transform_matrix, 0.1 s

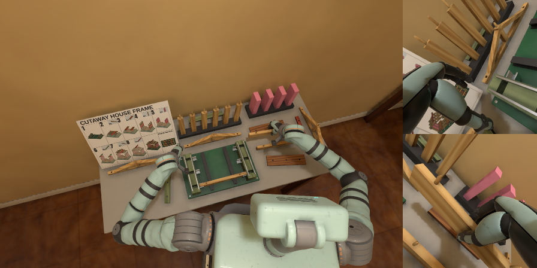R 549 -95 117, 1 0 -100, 94 35 0, 8, tips 13 31 106, 17 52 106, 2 51 106. L 371 349 128, 0 0 -100, -100 5 0, 67, tips 12 0 105, 18 -79 105, 3 -79 105. Base. Camera 22 189 1175, 42 6 -91, 10 -100 -2
right matrix: -0.354 0.935 0.006 0.549 0.935 0.354 -0.002 -0.095 -0.004 0.005 -1.000 0.117; gripper: 0.008; thumb: 0.013 0.031 0.106; index: 0.017 0.052 0.106; middle: 0.002 0.051 0.106
left matrix: -0.047 -0.999 -0.001 0.371 -0.999 0.047 0.002 0.349 -0.002 0.001 -1.000 0.128; gripper: 0.067; thumb: 0.012 0.000 0.105; index: 0.018 -0.079 0.105; middle: 0.003 -0.079 0.105
base: 0.000 0.000 0.000

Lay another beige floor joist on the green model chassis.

right matrix: -0.354 0.935 0.001 0.520 0.935 0.354 -0.003 -0.053 -0.003 0.000 -1.000 0.129; gripper: 0.000; thumb: 0.013 0.055 0.096; index: 0.017 0.042 0.103; middle: 0.004 0.037 0.100
left matrix: -0.046 -0.999 -0.001 0.371 -0.999 0.046 0.001 0.349 -0.001 0.001 -1.000 0.128; thumb: 0.012 0.001 0.105; index: 0.018 -0.079 0.106
